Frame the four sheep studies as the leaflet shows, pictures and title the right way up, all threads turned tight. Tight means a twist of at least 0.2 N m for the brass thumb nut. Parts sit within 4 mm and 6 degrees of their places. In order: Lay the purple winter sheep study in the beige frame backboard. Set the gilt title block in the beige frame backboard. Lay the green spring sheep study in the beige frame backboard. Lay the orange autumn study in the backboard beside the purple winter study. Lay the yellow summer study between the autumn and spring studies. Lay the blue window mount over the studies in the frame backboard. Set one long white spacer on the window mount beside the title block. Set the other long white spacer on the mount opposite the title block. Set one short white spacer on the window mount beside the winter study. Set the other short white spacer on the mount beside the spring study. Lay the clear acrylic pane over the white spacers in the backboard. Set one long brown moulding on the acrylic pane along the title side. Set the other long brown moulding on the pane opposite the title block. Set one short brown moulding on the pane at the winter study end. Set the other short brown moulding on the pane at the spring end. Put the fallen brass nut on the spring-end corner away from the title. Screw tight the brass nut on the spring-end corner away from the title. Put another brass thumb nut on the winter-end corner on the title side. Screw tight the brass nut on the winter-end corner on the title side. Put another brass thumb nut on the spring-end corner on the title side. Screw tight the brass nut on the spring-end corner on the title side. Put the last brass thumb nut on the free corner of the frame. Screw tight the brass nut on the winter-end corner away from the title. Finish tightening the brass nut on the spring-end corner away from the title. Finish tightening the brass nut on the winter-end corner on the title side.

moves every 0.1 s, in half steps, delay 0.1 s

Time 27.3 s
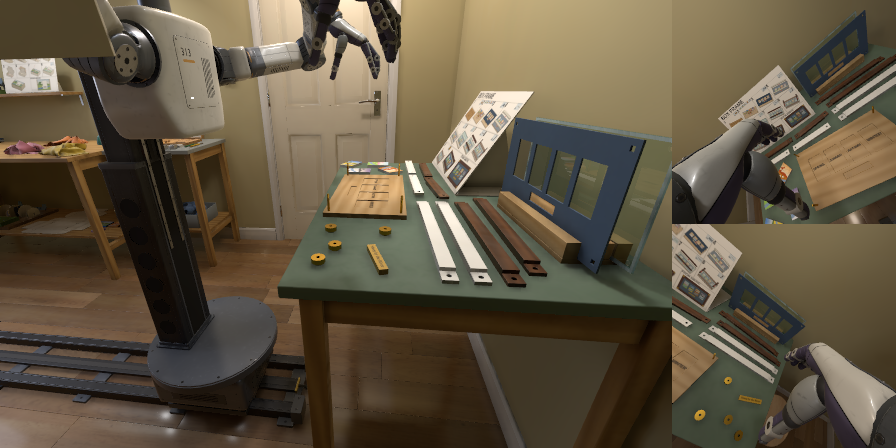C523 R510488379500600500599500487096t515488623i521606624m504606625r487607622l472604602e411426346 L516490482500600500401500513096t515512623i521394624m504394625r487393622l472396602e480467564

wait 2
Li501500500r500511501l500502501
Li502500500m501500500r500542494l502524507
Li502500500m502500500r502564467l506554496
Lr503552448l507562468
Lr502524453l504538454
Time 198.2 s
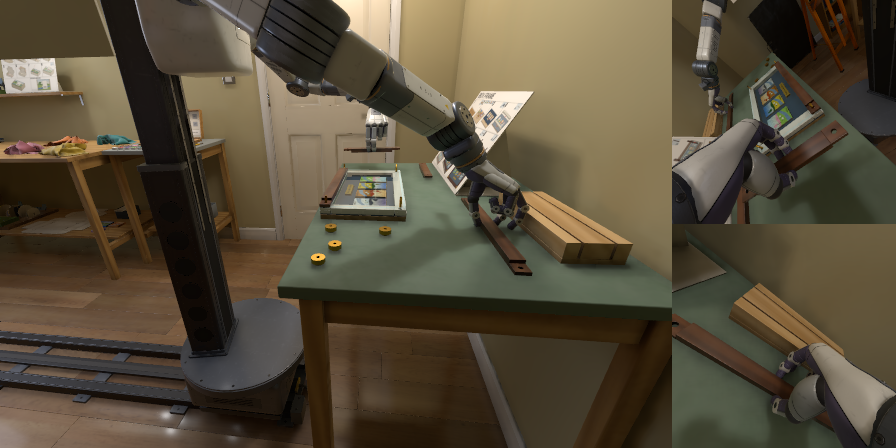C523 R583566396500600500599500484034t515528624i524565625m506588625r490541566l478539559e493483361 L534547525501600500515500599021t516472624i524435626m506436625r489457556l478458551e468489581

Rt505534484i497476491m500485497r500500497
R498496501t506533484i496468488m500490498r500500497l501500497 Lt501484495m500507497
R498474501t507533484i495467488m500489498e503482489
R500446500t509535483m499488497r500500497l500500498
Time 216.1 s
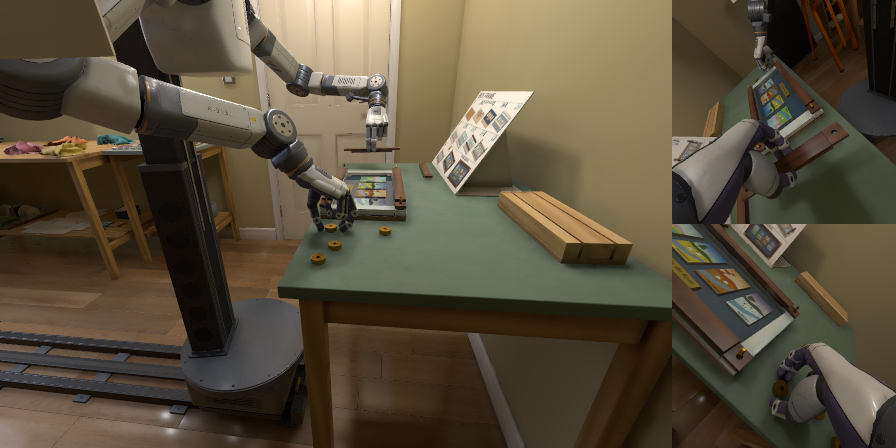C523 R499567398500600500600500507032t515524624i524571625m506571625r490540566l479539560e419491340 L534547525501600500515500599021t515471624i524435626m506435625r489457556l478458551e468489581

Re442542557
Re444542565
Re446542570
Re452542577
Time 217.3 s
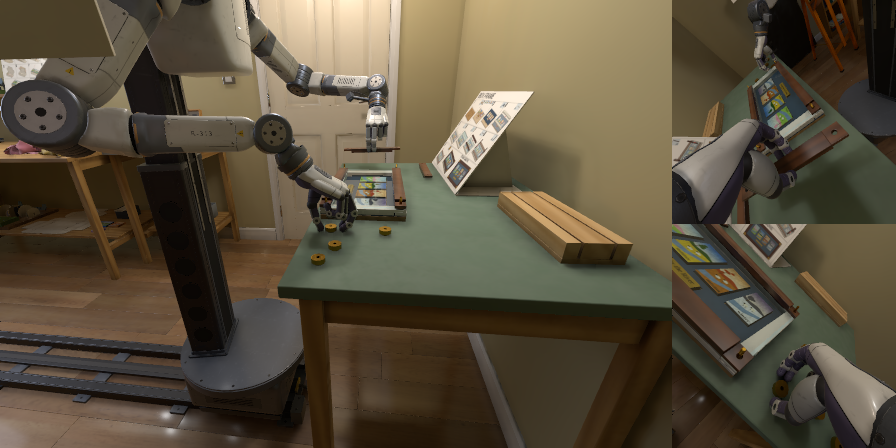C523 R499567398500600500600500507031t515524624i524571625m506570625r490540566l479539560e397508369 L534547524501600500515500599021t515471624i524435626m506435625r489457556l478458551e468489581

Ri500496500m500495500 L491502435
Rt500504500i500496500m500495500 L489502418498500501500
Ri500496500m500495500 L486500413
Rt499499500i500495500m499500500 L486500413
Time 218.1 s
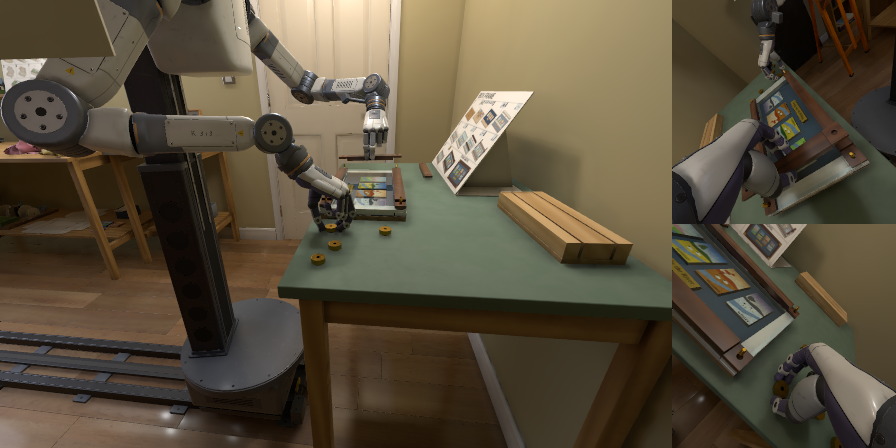C523 R499567398500600500600500507022t515526624i524561626m506565626r490540566l479539560e397508369 L529548491501600500514500599021t515471624i524435626m506435625r489457556l478458551e474496569

Rt503525492i498491496l501500497 L485500411
R500496500t503525492i498489496m500489496r500500497 L486502413
R500474500t503528489i498486494m500486494r500500497l501501497 L488502412t500485496m500506498
R500450500t503529488i497484494m500485493r500500497 L488500412
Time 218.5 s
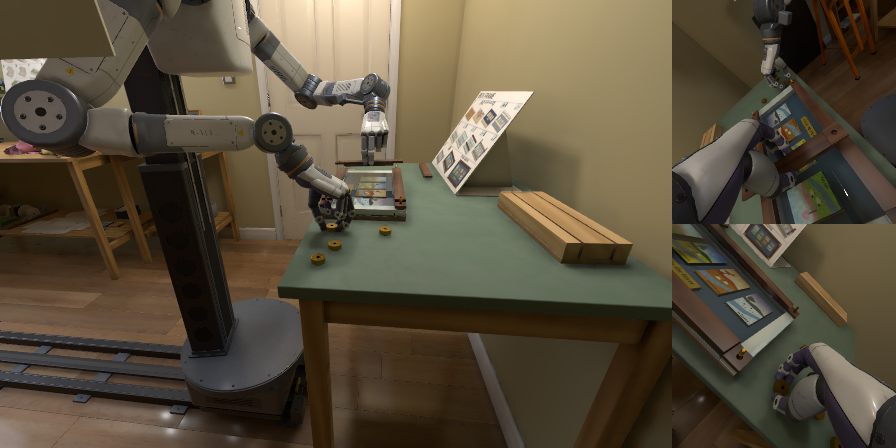C523 R499566398500600500600500507017t516530624i524561625m506563625r490540563l479539557e397508369 L526548472501600499514501599021t515471624i524435626m506435625r489457556l478458551e479500559

R500432500r500500497l500500498 L485500411
R499424498i497485494r500500497l500500498 L486502413497500499500
R504420491500490500500l500500498 L486500413
R510426484500478500500r500501497l500501498 L486500413t501486496
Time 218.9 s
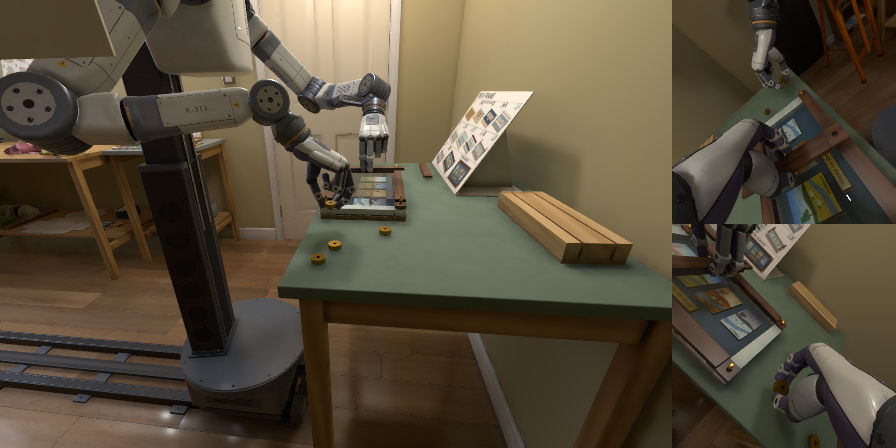C523 R499551397500600500600500507017t516530624i523561625m506563625r491540559l479540554e397506366 L523548453501600498514502599021t514471624i524436626m506435625r489457556l478458551e483503546

R516450469501464502500t503531487i497483494m499484493l500501498 L488500412499498498500
R520474460501450502500t503530488i497484494 L487502410
R524492454500444500500t503531487m499484492r499501499l500501499e554402400 L487502410
R525498453500444500500t503535484i497481492m500482491l500501499e559400413 L488500412
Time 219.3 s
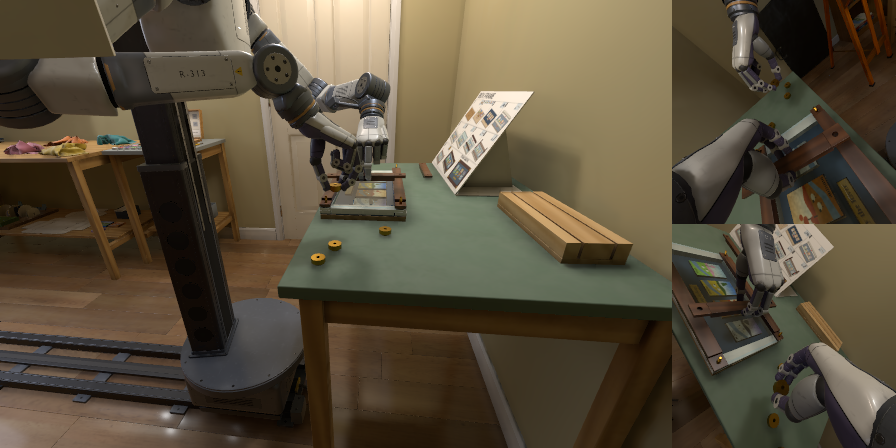C523 R502542391500600500593501537017t516530624i523561625m505563625r491541557l479541552e406493346 L520549434501600497514502599021t514471624i523436626m506435625r489457556l478458551e486505531

R524500454502446499500t504538481i497479491m500480490r499501499 L488500416497500499500e513490435
R524502454502446499500t504540479i497478490m500480489r500502499 L487504423e522478446
R524502456500446500500e569430460 L492514450e521476467
R525502458500446500500 L496522475499500498500e517482485
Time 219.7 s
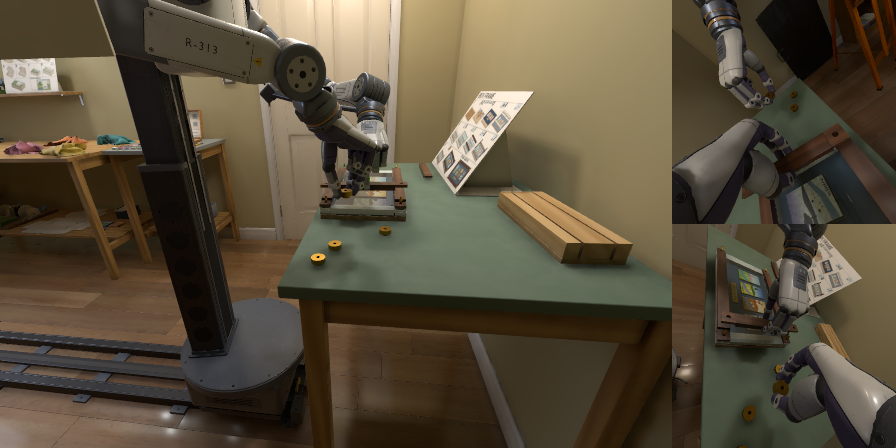C523 R507542381500600499571500571017t515529624i521560625m510563625r490542556l478542551e419472330 L517549416501600497514503599021t514471624i523436626m506435625r489457556l478458551e489502517

R519510468502458499500 L499518494e511488499
R511516478502472499500t508543478i500482492m494480490 L499506498e510490502
R504512491500486500500 Lt502487496i499507498e505494502
R501504497t508537483i500485494m496482492l500500499 L500500500
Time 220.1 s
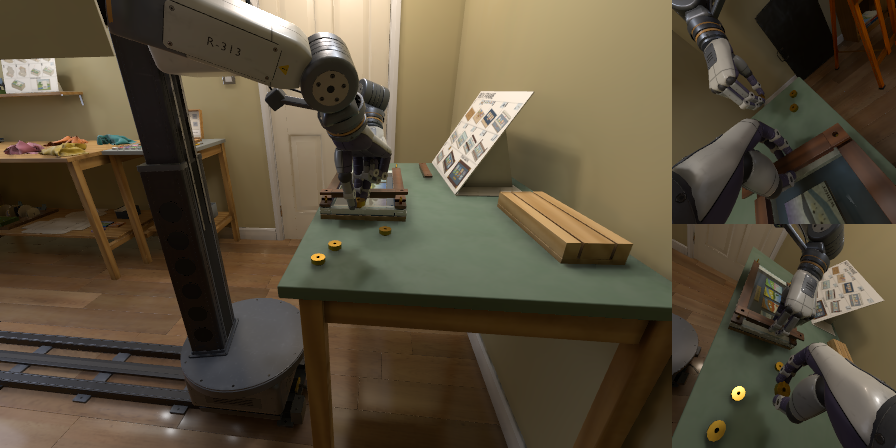C523 R511545374500600500549500587015t513530624i522558624m506563625r490543556l478542551e429467327 L517553414502600497514503599021t514471624i523436626m506435625r489457556l478458551e492499515

Rt504528489i498492497m502484493
Rt500523490m504480490 Lt502485496i499508498m500507498
Rt501523489i498491497m501482492 L500500500t502483495i499509497m500508497
Rt503522488i498484494m500492497 L499506498504498503500
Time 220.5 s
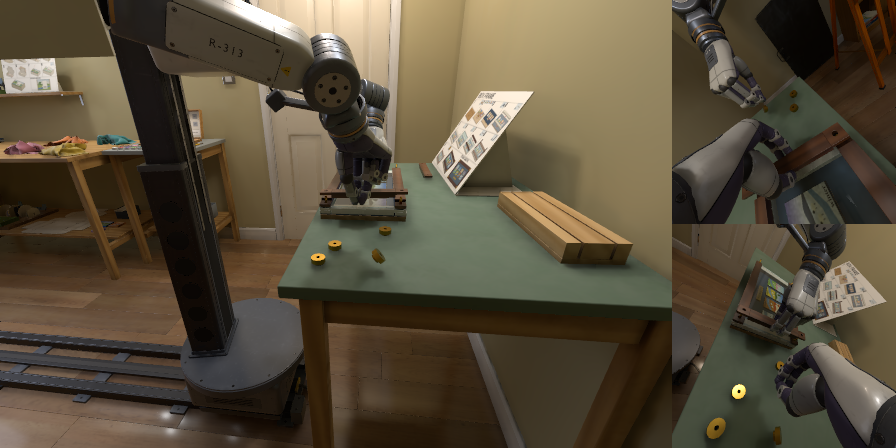C523 R511545374500600500549500587000t517547619i522555623m506550619r490543556l478542550e430467327 L517553414502600496514503599021t514471624i524436626m506435626r489457556l478458551e492499515

Rt498491506i501501502m501506507r500497510l501497509 L499512498506496503500e510488493
Rt498491506i500499502m500505506 L499516498504496503500e511486494
Rt498493505i499498501m500502505 L501518502e506492499
Rt498500502i500495500r500500503 Le504496500
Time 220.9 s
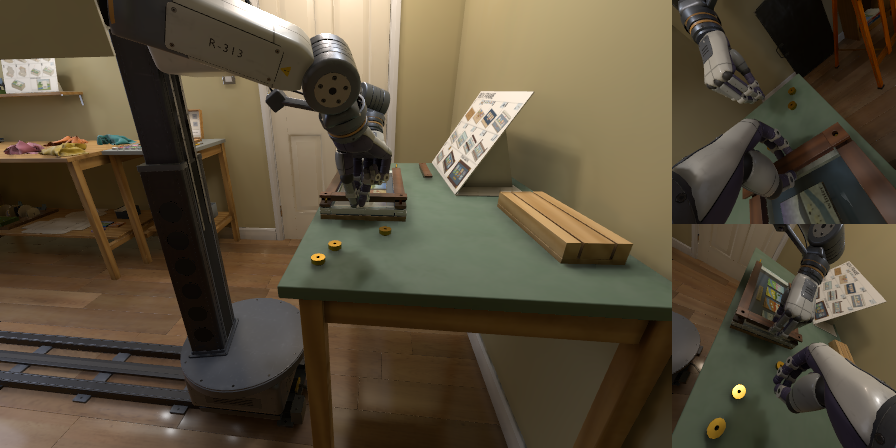C523 R511545374500600500549500587000t516541624i524555626m506553625r490540565l479539558e430467327 L517555414500600499511501599021t514471624i524436625m506435625r489457556l478458551e493497514

Rt501517493i498491496m499492496r500500499l500501500 Lt503482495
Rt504534482i496484492m498484490r500500497l501501498 L500500500
Rt505537478i495482491m498482489 L500500500
Rt504527486i495487494m499486492r500500497l501501497
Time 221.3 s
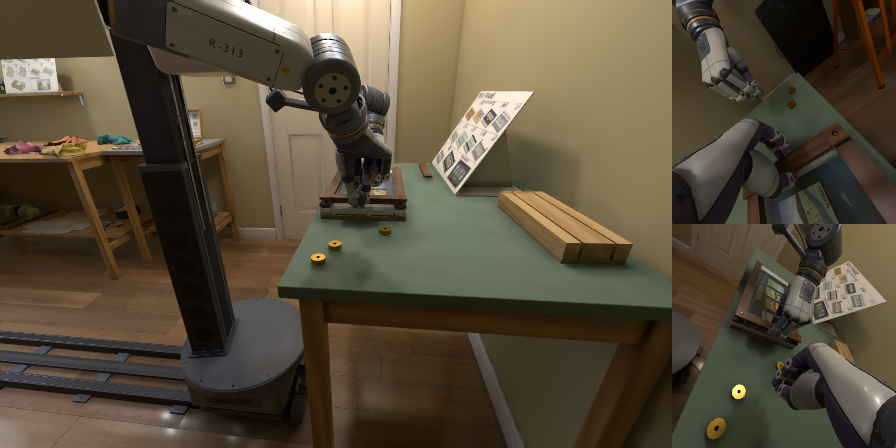C523 R511545374500600500549500587000t516548622i526549624m506550624r490540564l479539558e430467327 L517556414500600499511501599021t514471624i524436625m506435625r489457556l478458551e494496514

Rt502514493i496494498m499492496r500500497
Rt501506497i499496499m499496499l500500498
Rt501497500i502499500m500500501r500500497l500500498 Lt502484495
Rt499495500i501501500m500501501l500500498
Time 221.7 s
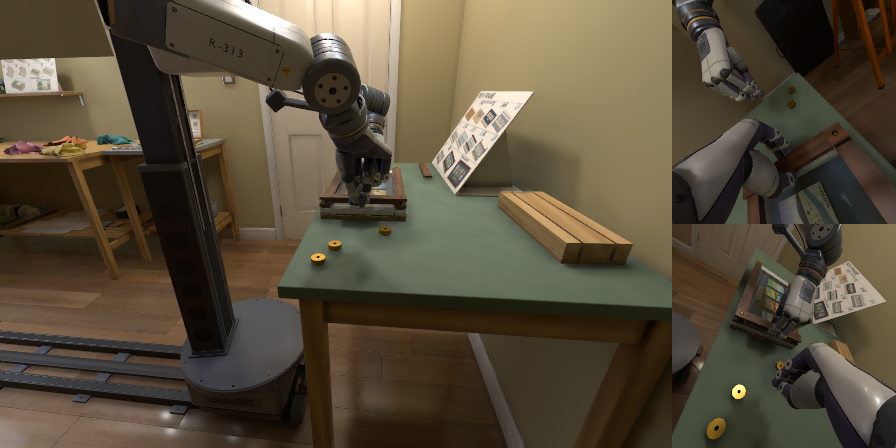C523 R511545374500600500549500587000t515549622i524551625m505549624r490540561l479540555e430467327 L517556414500600499511501599021t515471624i524436625m506435625r489457556l478458551e494496514

Rr500501498l500501498
hold
Ri500500501m499502501r500501500l500500501
Rr500501501
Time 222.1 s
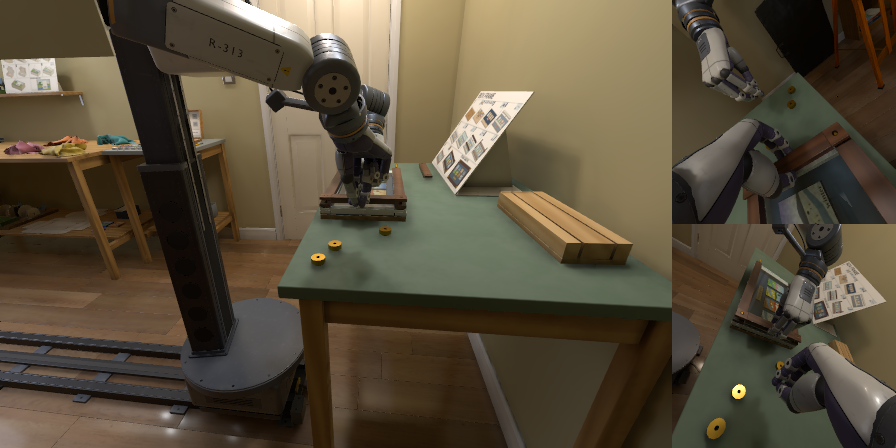C523 R511545374500600500549500587000t516546621i525552625m505549625r490541559l479541553e430467327 L517556414500600499511501599021t515471624i524436625m506435625r489457556l478458551e494496514

Rt499498500
hold
Rr499500501
hold
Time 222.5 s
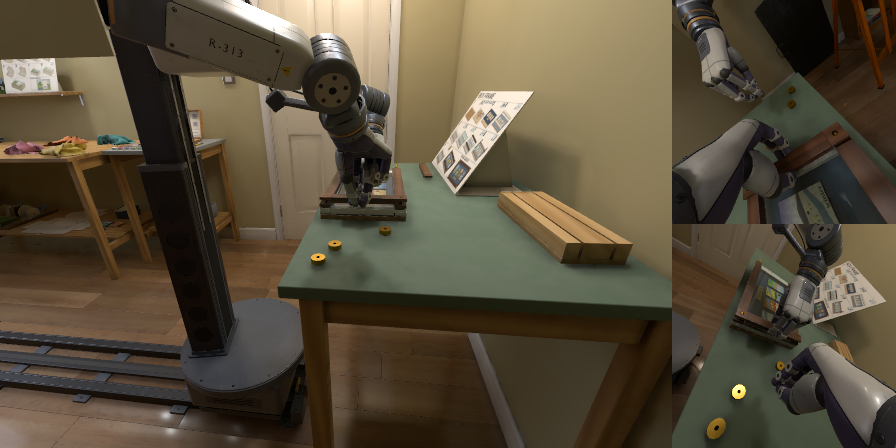C523 R511545374500600500549500587000t515545621i525552626m504550625r490542560l478540554e430467327 L517556414500600499511501599021t515471624i524436625m506435625r489457556l478458551e494496514

Ri499499499r500500501
Rt499500501m501500500
hold
hold
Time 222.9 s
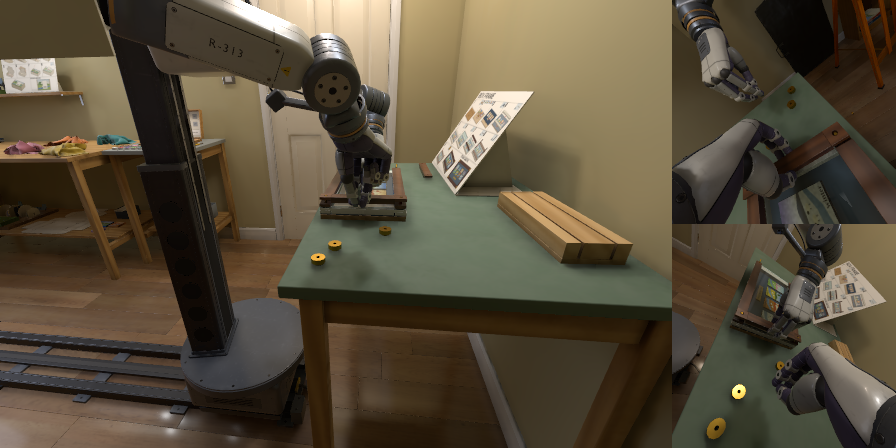C523 R511545374500600500549500587000t515545622i525551626m505551626r490542561l478540555e430467327 L517556414500600499511501599021t515471624i524436625m506435625r489457556l478458551e494496514

Rm500499500
hold
hold
Ri499498500m500499499
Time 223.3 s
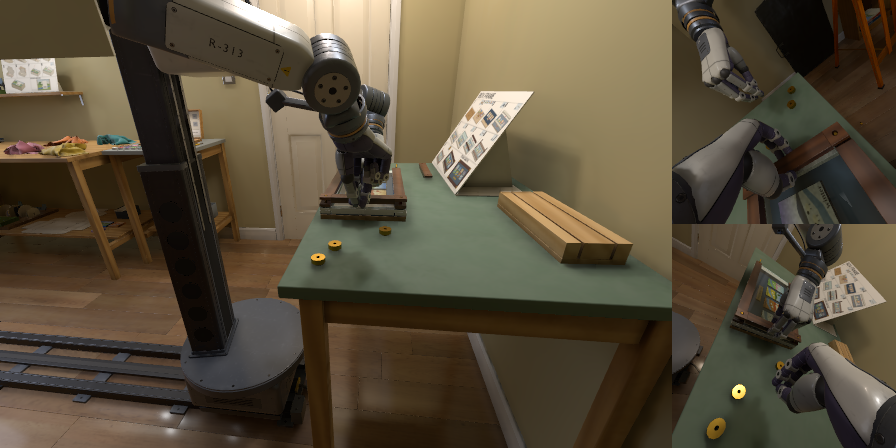C523 R511545374500600500549500587000t515545622i525552626m505551626r490542561l478540555e430467327 L517556414500600499511501599021t515471624i524436625m506435625r489457556l478458551e494496514

hold
Ri499498499
Rt500501500i499498499
hold
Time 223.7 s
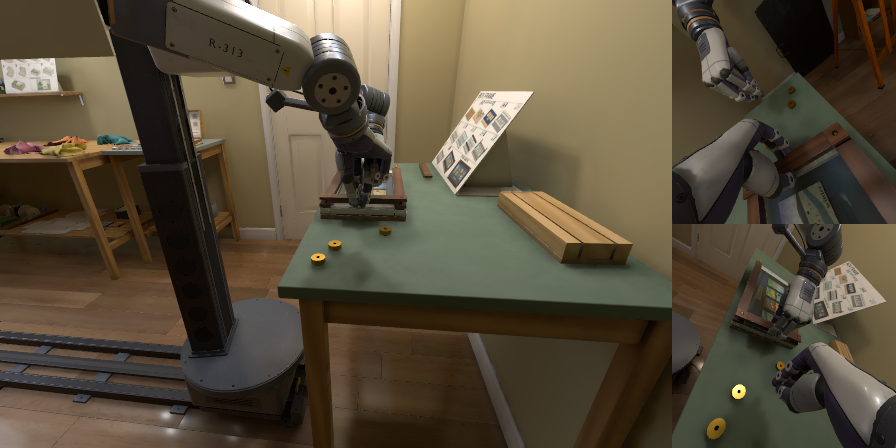C523 R511545374500600500549500587000t515545622i524551626m505551626r490542561l478540555e430467327 L517556414500600499511501599021t515471624i524436625m506435625r489457556l478458551e494496514

hold
hold
hold
hold
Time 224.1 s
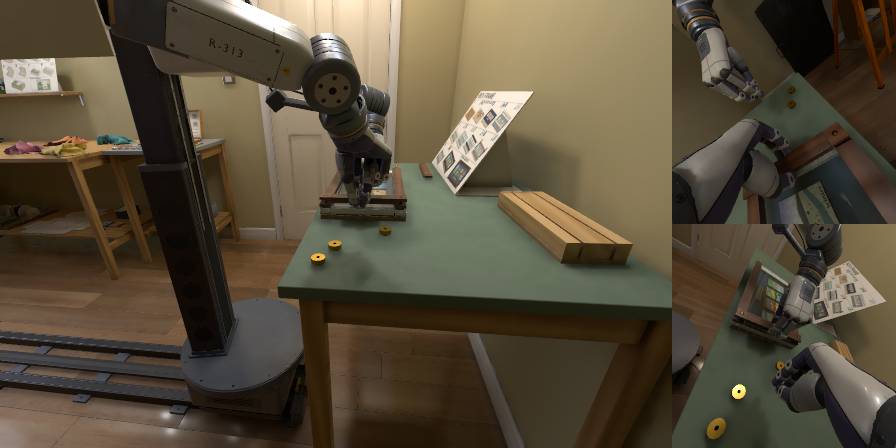C523 R511545374500600500549500587000t515545622i524552626m505551626r490542561l478540555e430467327 L517556414500600499511501599021t515471624i524436625m506435625r489457556l478458551e494496514

Lt503483495
hold
hold
hold
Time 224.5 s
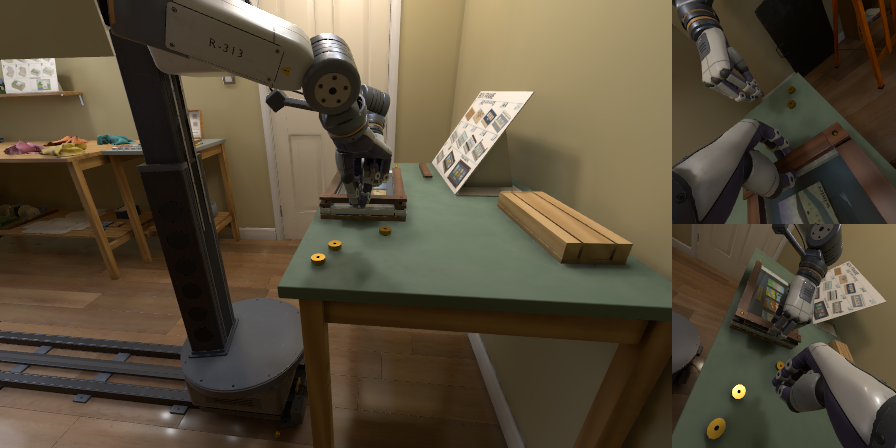C523 R511545374500600500549500587000t515545622i524552626m505551626r490542561l478540555e430467327 L517556414500600499511501599021t515471624i524436625m506435625r489457556l478458551e494496514

Ri499497499
hold
hold
hold
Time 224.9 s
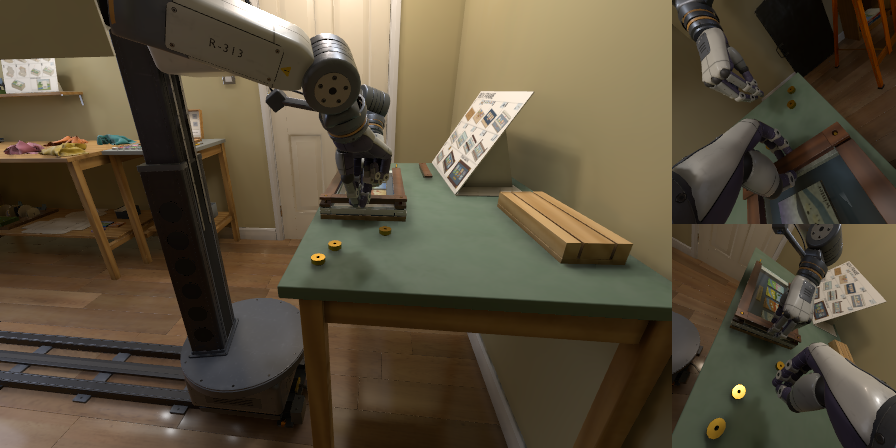C523 R511545374500600500549500587000t515545622i524552626m505551626r490542561l478540555e430467327 L517556414500600499511501599021t515471624i524436625m506435625r489457556l478458551e494496514

hold
hold
hold
hold
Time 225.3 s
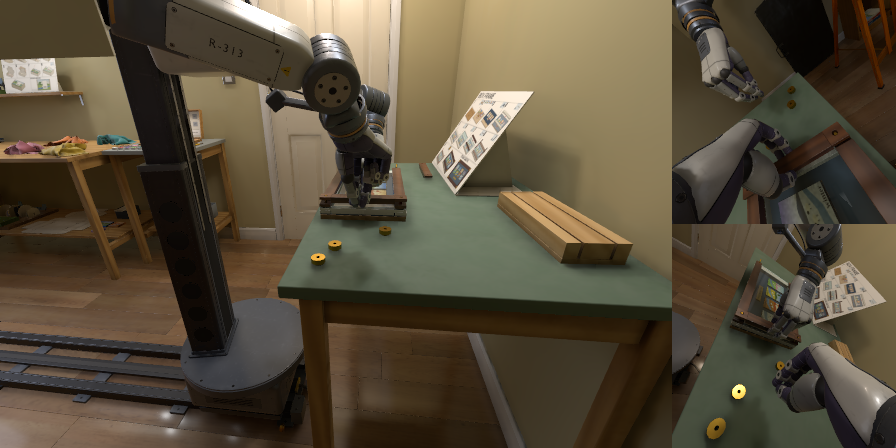C523 R511545374500600500549500587000t515545622i524552626m505551626r490542561l478540555e430467327 L517556414500600499511501599021t515471624i524436625m506435625r489457556l478458551e494496514

hold
hold
hold
hold
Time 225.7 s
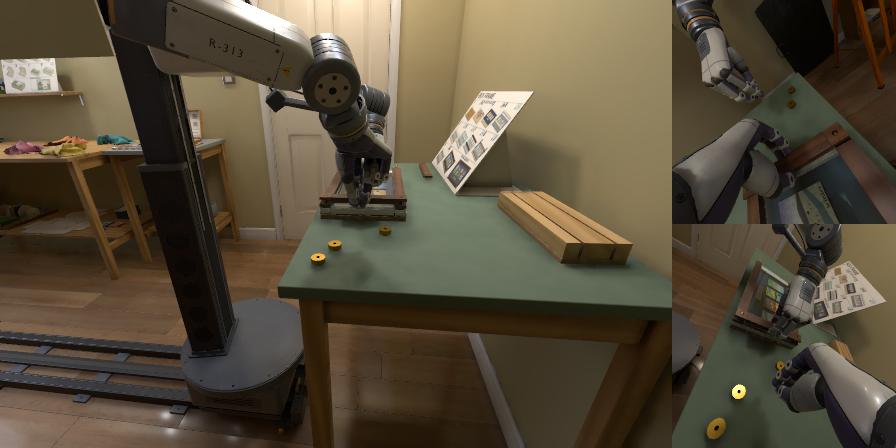C523 R511545374500600500549500587000t515545622i524552626m505551626r490542561l478540555e430467327 L517556414500600499511501599021t515471624i524436625m506435625r489457556l478458551e494496514

hold
hold
hold
hold
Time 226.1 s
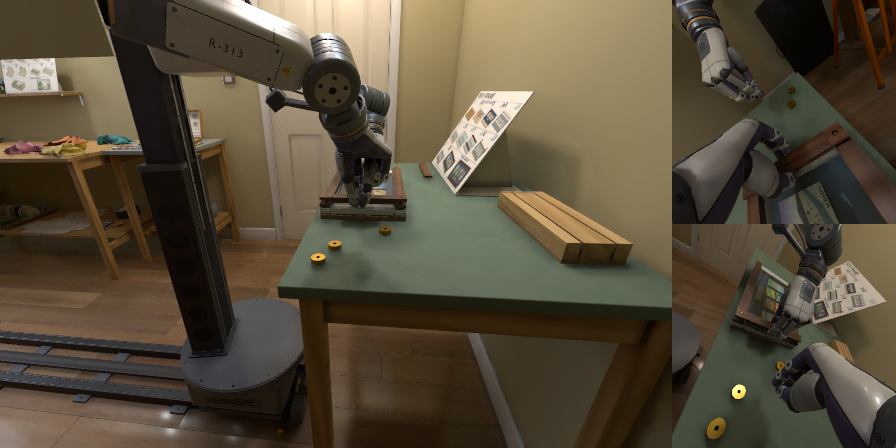C523 R511545374500600500549500587000t515545622i524552626m505551626r490542561l478540555e430467327 L517556414500600499511501599021t515471624i524436625m506435625r489457556l478458551e494496514

L499504498502502499500
L499508498501504497500
L499510498
L500512500
Rm501498499
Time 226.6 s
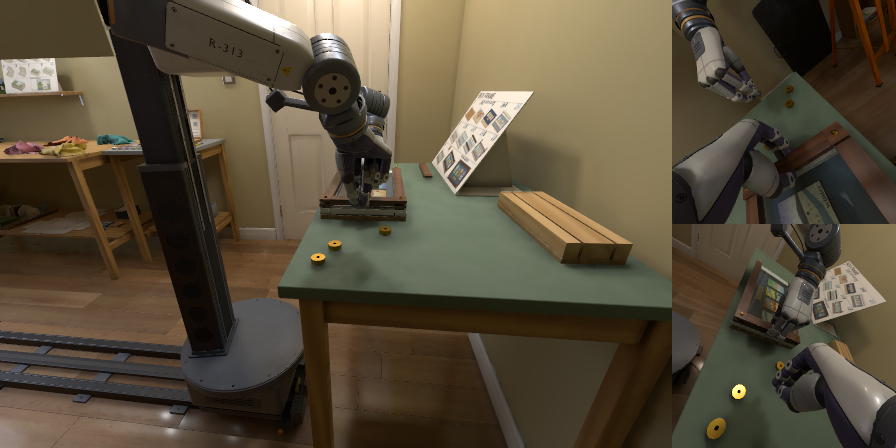C523 R511545374500600500549500587000t515545622i524552626m505551626r490542561l478540555e430467327 L517557414501600499513501599021t515471624i524436625m506435625r489457556l478458551e494497513

hold
L502506499
hold
hold
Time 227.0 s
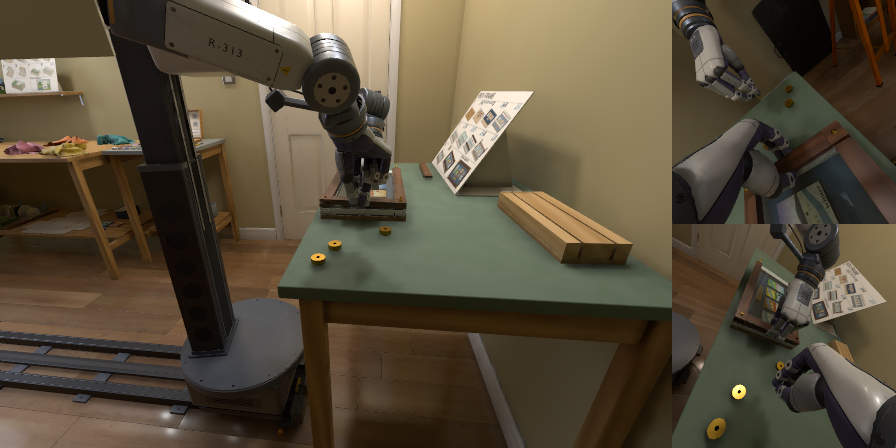C523 R511545374500600500549500587000t515545622i524552626m506551626r490542561l478540555e430467327 L517558414501600499513501599021t515472624i524436625m506435625r489457556l478458551e493497513

Ri500498499m499499499 L501504502t502486497i499506499m500506498
L499502503t501495499i500502499m500502499
Rt499500499 Lt500501500i500499500m500499500
Rt499500500 Lt500503500i500497500m500497500
L499502498t500503500i500497500m500497500
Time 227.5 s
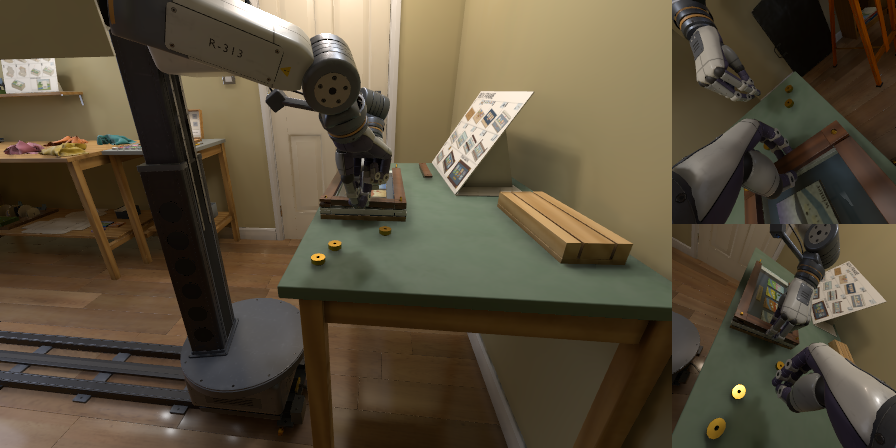C523 R511545374500600500549500587000t515545622i525552626m505551625r490542561l478540555e430467327 L517558414501600499513501599023t515472624i524435625m506434625r489457556l478458551e494497513

L499500494
L498500492r500501501l500501501
L498500492
L499500494
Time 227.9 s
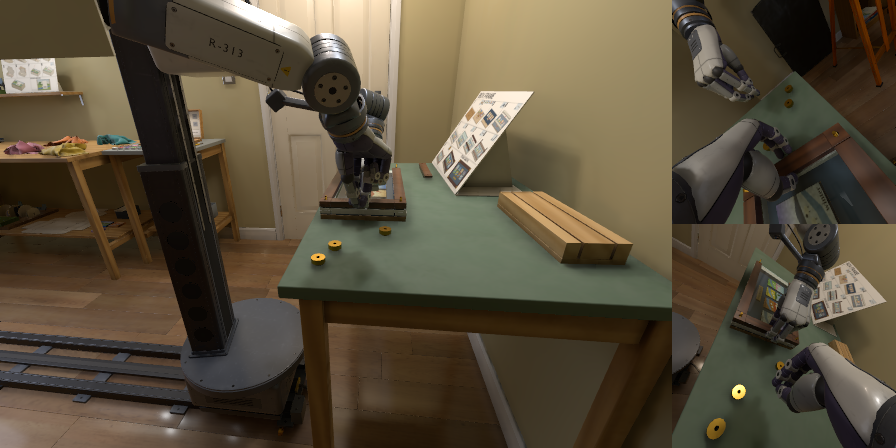C523 R511545374500600500549500587000t515545622i525551625m505551625r490542561l478540555e430467327 L517558413501600499513501599029t515476624i524432625m506431625r489457556l478458551e493497512

L500500496
Lt501497499
hold
L501500502t501496499
L501500506t501495499
